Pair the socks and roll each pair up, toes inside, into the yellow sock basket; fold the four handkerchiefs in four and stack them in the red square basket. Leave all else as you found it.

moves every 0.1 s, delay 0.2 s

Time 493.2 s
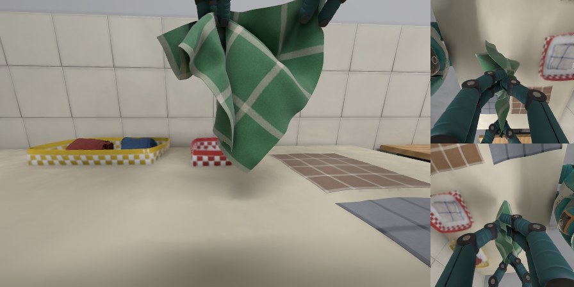C512 R529468300480598501492499400000t500495645i512504646m488506647e607444288 L498469301507600500504500600000t500506646i512498647m488496648e421416284 E497512

hold
hold
R500498502 L499498501t500486492m500514493
R499496503 L499496502t500490495i500507496m500510495
R498495503 L498495503t500502498i500495498m500497497
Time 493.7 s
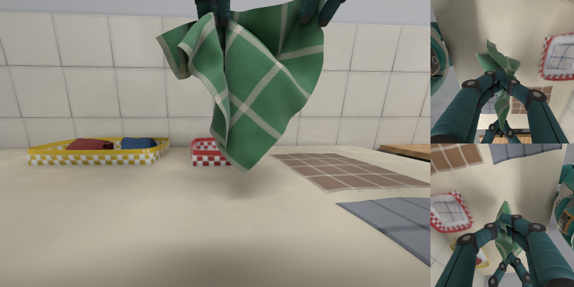C512 R529468300480598501492499400000t500495645i512504646m488506647e607444288 L498469301507600500504500600000t500506646i512498647m488496648e421416284 E497512

R497495504 L498495504500500499500t500501499i500496499m500498498
R497494504 L498494505t500511500i500487500m500490499
R498493505 L497493505500500499500t500506501i500493501m500494500
R498493505 L497492505t500512500i500488500m500488500
R497493505 L498493505500500499500t500503500i500496500m500496500
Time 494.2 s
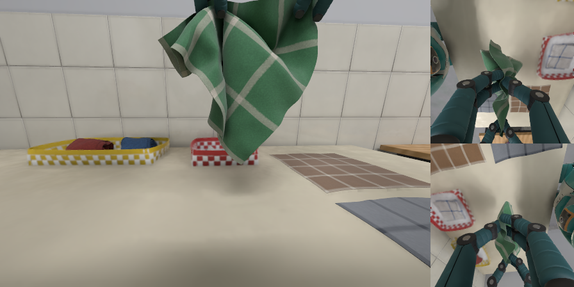C512 R528466302480598501492499400000t500495645i512504646m488506647e605443289 L497467303508600499504500600000t500509645i512493646m488492646e421416284 E497512

R497493505 L499494504t500509500i500491500m500491500
R498494504 L498494504500500499500t500503500i500496500m500496500
R498495504 L498494504t500508500i500492500m500492500
R498496503 L497495503500500499500t500503500i500497500m500497500
R498496503 L492495504500500498500t500506500i500495500m500495500
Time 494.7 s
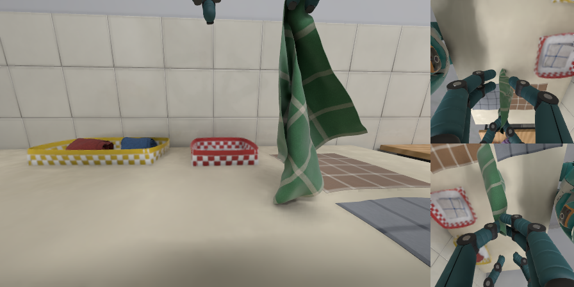C512 R527462304480598501492499400000t500495645i512504646m488506647e602442291 L495463305510600499504500600023t500521646i512481647m488481647e420416284 E497512

R498497503 L486494505500500496500
R497498503e499495499 L482493505500500495500i500496500m500496500
R497498504e499493498 L482493505500500495500t500502500i500497500m500497500
R498496505 L482493505500500496500
R497496505 L483494505499500496500t500502500i500498500m500498500
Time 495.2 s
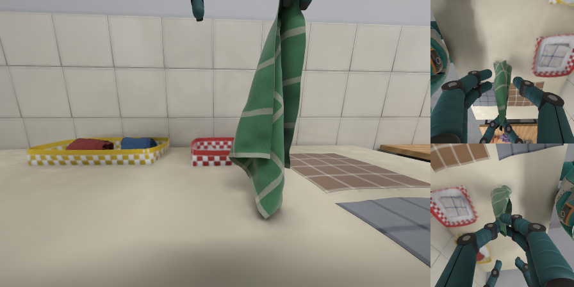C512 R525460306480598501493499400000t500495645i512504646m488506647e600441292 L490460308515599499504500600035t500527646i512475647m488475647e413417282 E497512

R496497505 L483494505499500495500
R496497506 L482494506500500495500t500502500i500498500m500498500
R496496506 L483496505500500496500i500499500
R496496505e496492499 L484500505500500495500
R496496506e497491498 L484504505499499494500
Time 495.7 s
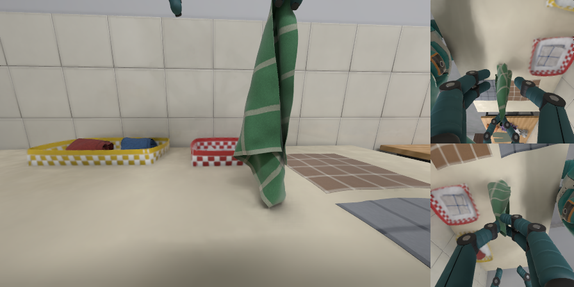C512 R526463313479598501493499400000t500495645i512504646m488506647e601444297 L483461315524597499504500600041t500529646i512472647m488472647e406425283 E497512

R496496506e498493498 L484507505499499492500
R496496506 L485510504499499491500
R496496505 L486513504499499491500
R496496505 L486514504499498492500
R496497505 L486515504499498492500
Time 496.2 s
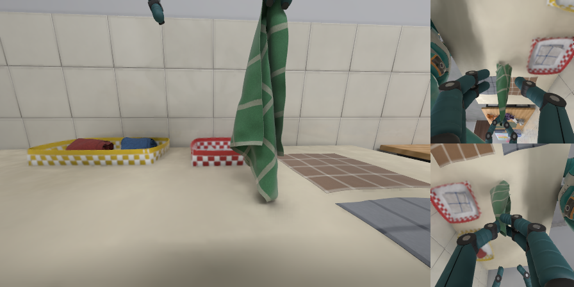C512 R522456312479598501492499400000t500495645i512504646m488506647e596436292 L473459313536593498503501600042t500530646i512471647m488471647e392427275 E497512

R497497505 L486515504499499491500
R497497504 L486515504498499491500
R498497504 L486515504498498491500e484511487
R498498503 L486516504499498492500
R499499502 L487516504499499492500
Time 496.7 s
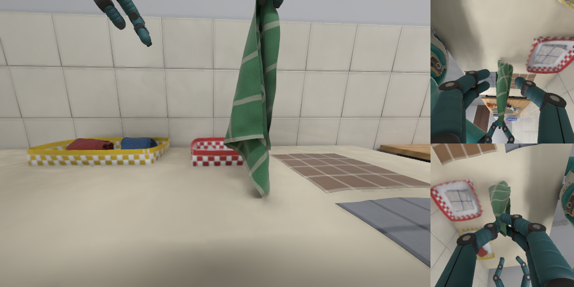C512 R520454314479598501493499400000t500495645i512504646m488506647e593435294 L465467315550587497500503600042t500530646i512471647m488471647e382435270 E497512

L487516504499499491500
L489516503499498491500
L491516503499498491500
L495516503498499492500
L498517502498499492500
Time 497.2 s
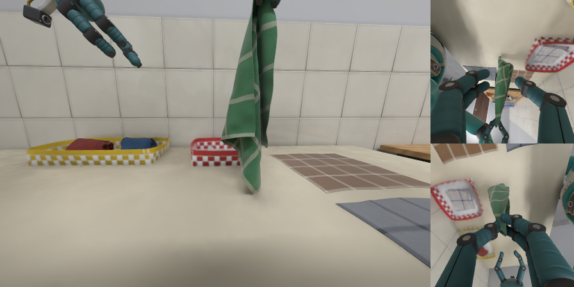C512 R519454315479598501493499400000t500495645i512504646m488506647e592435294 L459475317563577497498505600042t500530646i512471647m488471647e374442263 E497512

L502518502498499492500
L503519501498499492500
L505519501498499493500
L505519501498498493500
L505519501499498492500
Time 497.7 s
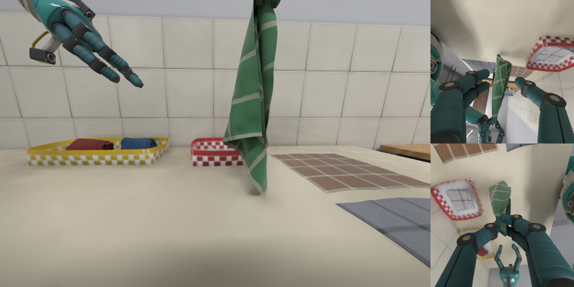C512 R519454315479598501492499400000t500495645i512504646m488506647e592435294 L459484318574567496497509600042t500530646i512471647m488471647e371447261 E497512

L505519501499499492500
L505519501498499492500
L506519501498499492500
L506519500498499492500
L505518500498498493500e500507502
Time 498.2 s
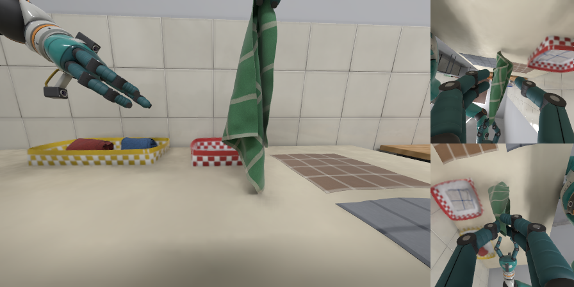C512 R519454315479598501492499400000t500495645i512504646m488506647e592435294 L462494318583556496496513599042t500530646i512471647m488471647e370453261 E497512

L502511501e500503501
L501503500500500499500
L500500500
hold
hold
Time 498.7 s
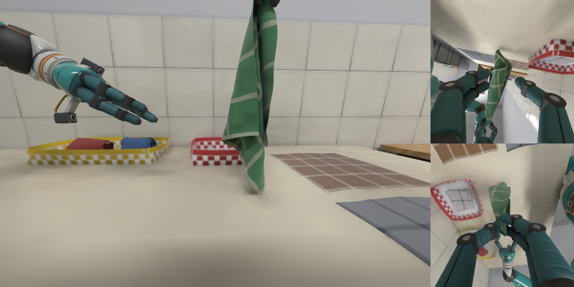C512 R519453315479598501492499400000t500495645i512504646m488506647e592435294 L464501318588547496496516599042t500530646i512471647m488471647e370456262 E497512

hold
hold
hold
hold
hold
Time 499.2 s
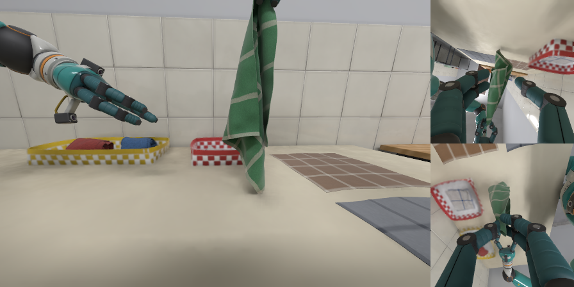C512 R519453315479598501492499400000t500495645i512504646m488506647e592435294 L464501318588547496496516599042t500530646i512471647m488471647e370457262 E497512

hold
R499499500499505498500e498491497
R498499500498511495500e494483495
R497498499497513494500
R497499499496513494500e489486498
R497499500496514494500e489484496
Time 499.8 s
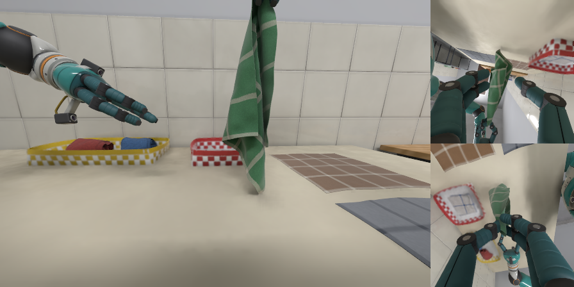C512 R519453315484599501482498402000t500495645i512504646m488505647e591432293 L464501318588547496496516599042t500530646i512471647m488471647e370457262 E497512

R497498500497514494500
R497498500497513494500
R498499500497513493500
R498499501497514493500
R497499500497514494500
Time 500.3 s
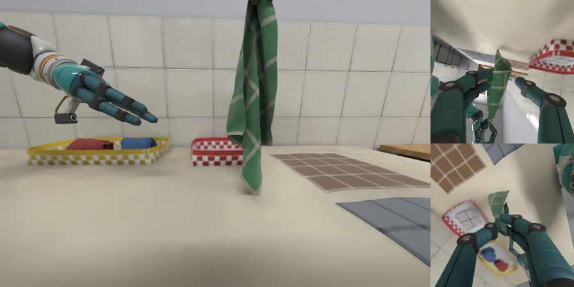C512 R518453315495600496458494409000t500495645i512504646m488505647e585425292 L464501318588547496496516599042t500530646i512471647m488471647e370457262 E497512

R497499500497513494500e488493500
R498499500496513494500
R498499500497513494500
R497499500497514494500
R497499500497514494500
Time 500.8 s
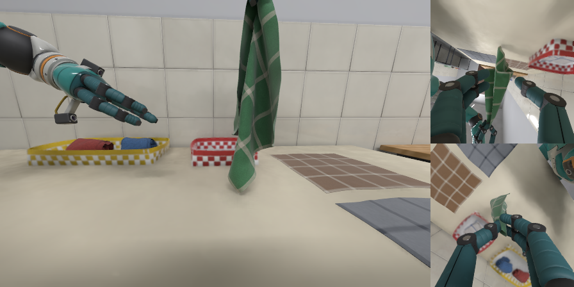C512 R516452315504599490436495423000t500495645i512504646m488505647e578422293 L464501318588547496496516599042t500530646i512471647m488471647e370457262 E497512

R498499501496513494500e488492498
R498499501496513494500e488488495
R497499500497513494500e488488494
R498500500496513496500
R498500500496513498500e494497498
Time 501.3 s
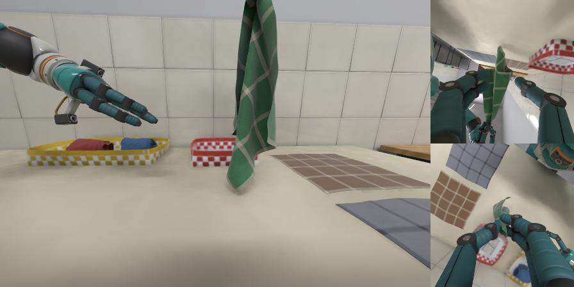C512 R518456320512597481419499442000t500495645i512504646m488505647e574423297 L466506323588547496496516599042t500530646i512471647m488471647e372461266 E497512

R498500501495513500500
R498500500495513500500e497499500
R498500500495512500500
R498500500495512499500
R498501501495513499500
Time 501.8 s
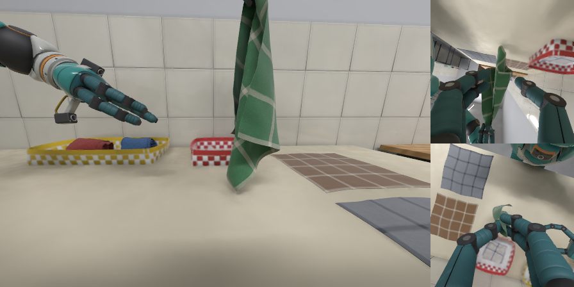C512 R514451315509595470407497464000t500495645i512504646m488505647e568417292 L464501318588547496496516599042t500530646i512471647m488471647e370457262 E497512

R498501501495513500500
R499500500495513500500
R499500500495513500500
R498500500495512499500
R498501501495512499500
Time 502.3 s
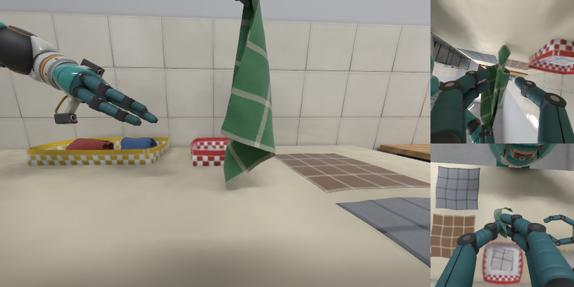C512 R513451315501592460401495487000t500495645i512504646m488505647e568418293 L464501318588547496496516599042t500530646i512471647m488471647e370457262 E497512

R498501500495513500500
R499501500495513500500
R499500500495513499500
R498500500495513499500
R498500500495513500500
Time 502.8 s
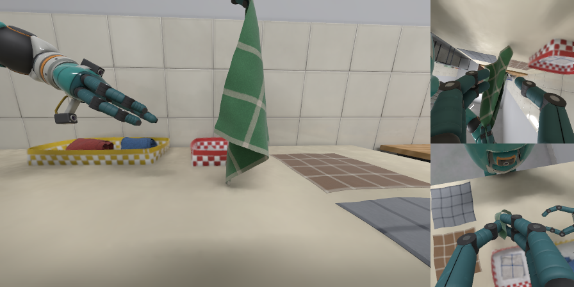C512 R512452315492587452401496511000t500495645i512504646m488504647e569420294 L464501318588547496496516599042t500530646i512471647m488471647e370457262 E497512

R499500500495512500500
R499500500495512500500
R498501500495512500500
R499501500497508500500
hold
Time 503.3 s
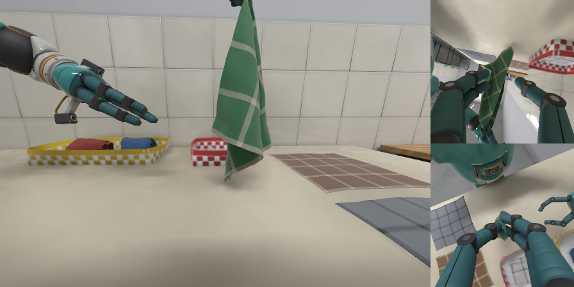C512 R511451315480583447406499534000t500495645i512504646m488504646e572422294 L464501318588547496496516599042t500530646i512471647m488471647e370457262 E497512

hold
hold
hold
hold
hold
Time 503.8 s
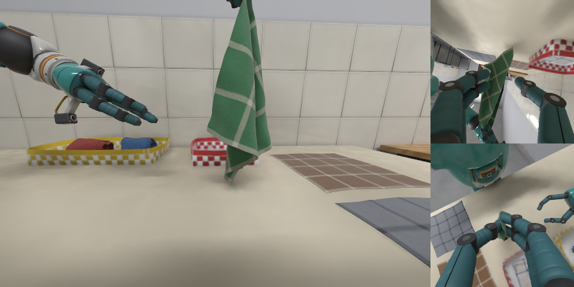C512 R510452315478582447408500538000t500495645i512504646m488504646e574422294 L464501318588547496496516599042t500530646i512471647m488471647e370457262 E497512

hold
hold
hold
hold
hold
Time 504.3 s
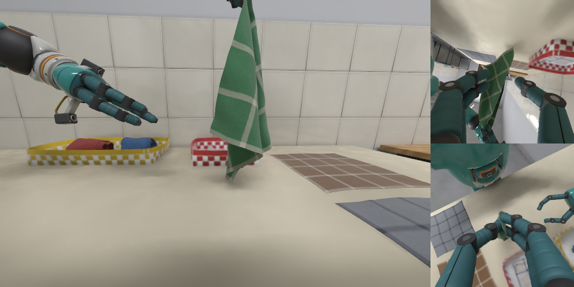C512 R510452315478582447408500538000t500495645i512504646m488504646e574422294 L464501318588547496496516599042t500530646i512471647m488471647e370457262 E497512

hold
hold
hold
hold
hold
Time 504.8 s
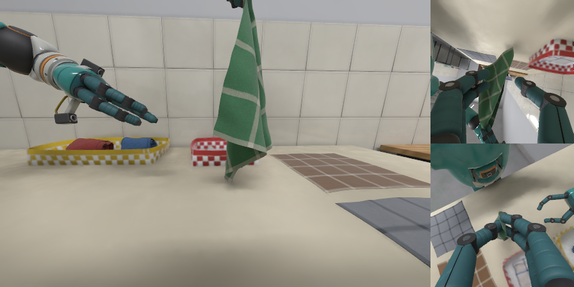C512 R510452315478582447408500538000t500495645i512504646m488504646e574422294 L464501318588547496496516599042t500530646i512471647m488471647e370457262 E497512

hold
hold
hold
hold
hold
